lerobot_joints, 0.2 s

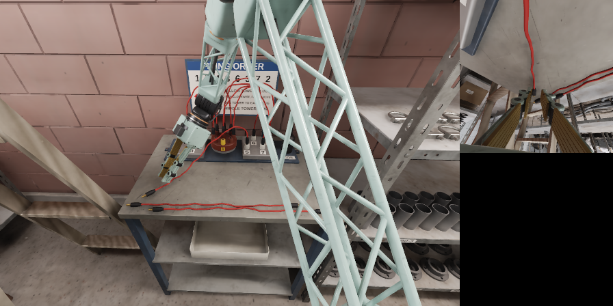R joints -9 39 105 47 60 41, 684 321 71, -28 60 -75, -90 -43 -1, 25. Torso joints 28. Base. Head -12 37. Camera 65 192 612, 78 -17 -60, -21 -98 0
{"j1.pos": -9.0, "j2.pos": 38.5, "j3.pos": 104.9, "j4.pos": 46.9, "j5.pos": 60.3, "j6.pos": 40.5, "grip.pos": 14, "t1.pos": 27.6, "forward.pos": 0.0, "left.pos": 0.0, "turn_left.pos": 0.0, "pan.pos": -12.1, "tilt.pos": 36.8}

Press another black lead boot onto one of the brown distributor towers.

{"j1.pos": -8.7, "j2.pos": 39.4, "j3.pos": 104.5, "j4.pos": 49.0, "j5.pos": 60.7, "j6.pos": 40.9, "grip.pos": 14, "t1.pos": 27.7, "forward.pos": 0.1, "left.pos": -0.1, "turn_left.pos": 0.0, "pan.pos": -12.2, "tilt.pos": 36.8}
